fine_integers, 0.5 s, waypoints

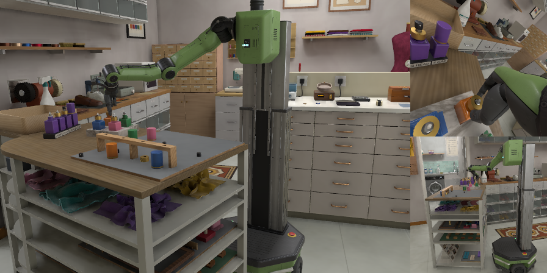R 415 -634 976, 0 0 -100, -69 -72 -1, 17, tips 14 24 124, 15 68 126, 6 45 70, -10 42 61. Base. Camera 1714 593 1260, -86 -46 -24, -47 89 -2
41519,-63366,97629,-29115,11677,-29,1721,1436,2423,12368,1504,6820,12576,648,4469,7030,-995,4225,6092,0,0,0

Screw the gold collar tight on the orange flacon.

41509,-63381,97605,-29114,11694,-16,480,-241,3366,12380,3119,5990,12543,642,4461,6987,-992,4223,6020,-2,0,-3
